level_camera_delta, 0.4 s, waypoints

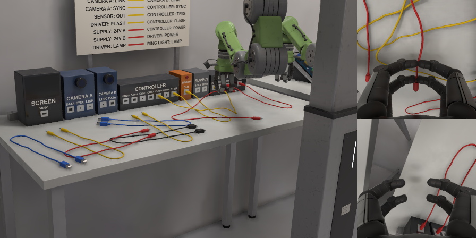R 500 476 2105, -1 100 0, -48 -1 -88, 40, tips 18 -28 131, 18 28 130, -18 28 131, -18 -28 131. L 199 482 1889, 0 100 0, -26 0 96, 0, tips 18 9 131, 18 -5 131, -18 -8 130, -18 8 130. Base. Camera 551, 1 30 95, 100 -2 0

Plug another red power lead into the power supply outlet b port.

R500500500500500500501t500500500i500500500m500500500r500500500 L493493529500427501500t500492495i500513492m500512493r500489494 B500500500
